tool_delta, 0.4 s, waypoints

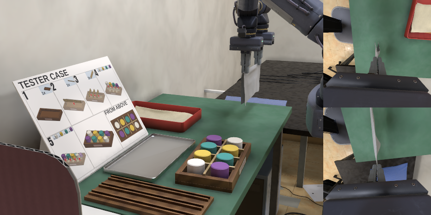R 389 285 1596, 0 100 -1, -89 0 46, 2. L 303 284 1429, 0 100 0, -89 0 46, 2. Base. Camera 472, -1 28 96, 100 2 0

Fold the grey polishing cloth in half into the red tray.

R500500500500500500503 L500500500500500500503
